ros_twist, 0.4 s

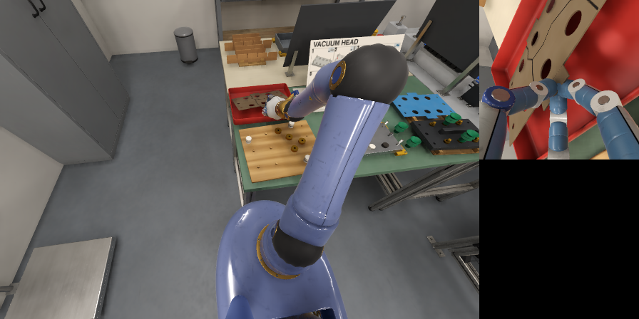R 632 -83 64, 78 10 -61, -61 -8 -79, 0, tips 0 -11 146, 5 2 148, -6 2 147. Base. Head -9 57. Camera 9 141 635, 53 -8 -84, -15 -99 0

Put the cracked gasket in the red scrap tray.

twist: {linear: {x: 0.000, y: 0.000, z: -0.009}, angular: {x: 0.00, y: 0.03, z: 0.00}}
gripper: {position: 0.000}
thumb: {thumb_x: 0.000, thumb_y: -0.022, thumb_z: 0.009}
index: {index_x: 0.033, index_y: 0.019, index_z: 0.017}
middle: {middle_x: -0.035, middle_y: 0.020, middle_z: 0.017}
cmd_vel: {linear: {x: 0.000, y: 0.000}, angular: {z: 0.000}}
head: {pan: 0.00, tilt: 0.00}
